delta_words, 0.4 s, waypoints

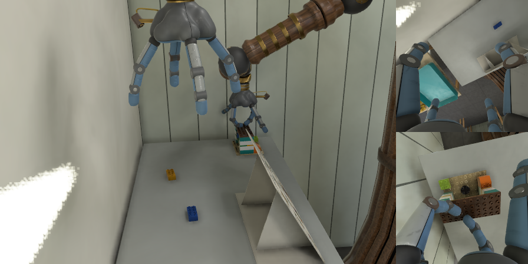R 188 659 1732, 1 100 -1, -80 0 -60, 14, tips 0 -17 163, 144 0 159, 1 17 163, -158 -14 143. L -34 217 786, 0 100 0, -28 0 96, 195, tips 0 110 179, 110 0 179, 0 -110 179, -110 0 179. Camera 769, -2 37 93, 100 5 0

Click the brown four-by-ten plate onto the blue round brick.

R right 5 up 1 near 77 tipaway 1 cw 3 tipleft 1 close 1t500500500i503500498m500500500r510510511 L right 1 down 1 near 2 tipaway 0
